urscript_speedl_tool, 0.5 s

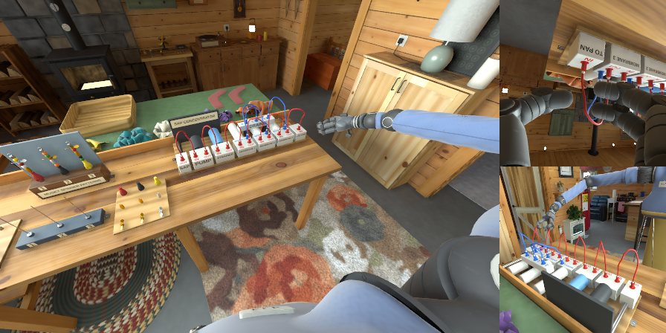R 409 586 910, -58 49 65, -72 7 -69, 24, tips 0 -24 158, 15 23 160, -15 23 160. Base. Head -16 46. Camera 760, 0 71 70, 100 0 0

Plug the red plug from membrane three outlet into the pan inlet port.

speedl(in_tool([-0.007, 0.005, -0.004, 0.00, 0.00, 0.00]), a=5)
rq_move(215)
set_thumb([0.000, 0.000, 0.000])
set_index([0.000, 0.000, 0.000])
set_middle([0.000, 0.000, 0.000])
set_base([0.000, 0.000, 0.000])
set_head([0.00, 0.00])
